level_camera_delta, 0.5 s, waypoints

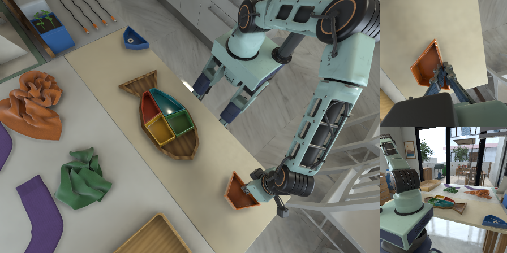R 294 711 51, 0 100 1, 81 0 59, 3. Base. Camera 1576, 10 92 38, 99 -10 0

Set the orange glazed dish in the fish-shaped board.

R449461557500481500497 B499500500
